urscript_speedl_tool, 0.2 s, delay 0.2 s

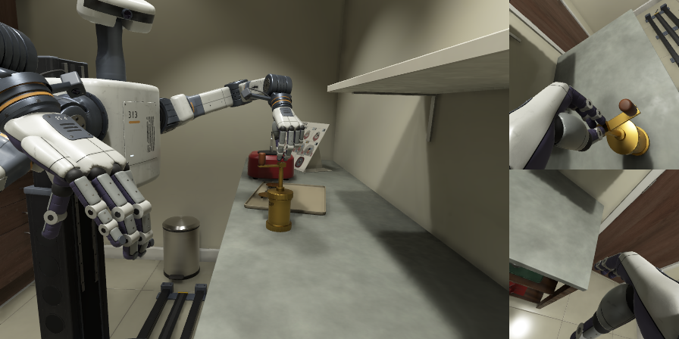R -175 147 345, 0 100 0, 98 0 -20, 96, tips 15 -12 123, 21 106 124, 4 106 125, -13 107 122, -28 104 102. L 81 133 905, 0 100 0, -27 0 96, 1, tips 15 -38 125, 24 -53 126, 6 -55 126, -9 -40 66, -21 -39 59. Base. Camera 1147, 1 19 98, 100 -3 0

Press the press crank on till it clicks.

speedl(in_tool([0.000, 0.000, 0.000, 0.00, 0.00, 0.00]), a=5) # right
rq_move(0) # right
set_thumb([0.000, 0.000, 0.000]) # right
set_index([0.000, 0.000, 0.000]) # right
set_middle([0.000, 0.000, 0.000]) # right
set_ring([0.000, 0.000, 0.000]) # right
set_little([0.000, 0.000, 0.000]) # right
speedl(in_tool([-0.001, 0.000, 0.021, 0.00, 0.00, 0.00]), a=5) # left
rq_move(255) # left
set_thumb([0.000, -0.021, -0.009]) # left
set_index([-0.004, 0.015, -0.005]) # left
set_middle([0.000, 0.012, -0.009]) # left
set_ring([-0.005, -0.005, -0.010]) # left
set_little([-0.001, 0.000, -0.011]) # left
set_base([0.000, 0.000, 0.00])
